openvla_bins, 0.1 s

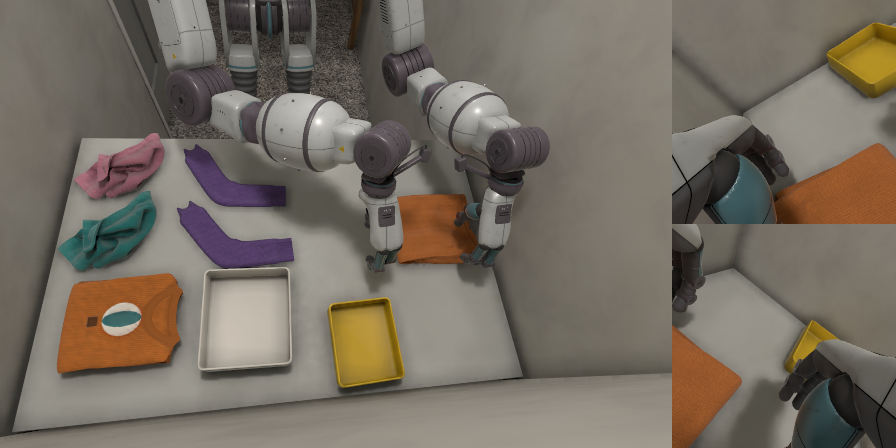R 86 38 818, -17 29 94, 18 95 -26, 62, tips 22 17 153, 30 99 155, 6 99 154. L 306 35 853, -15 28 95, -18 -95 26, 64, tips 21 -16 154, 30 -100 155, 6 -100 155. Base. Camera 822, 13 -41 -90

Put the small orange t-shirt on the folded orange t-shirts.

129 129 129 128 128 128 134 128 128 128 128 128 128 128 128 128 128 129 130 128 128 128 138 128 128 128 128 128 128 128 128 128 128 128 128
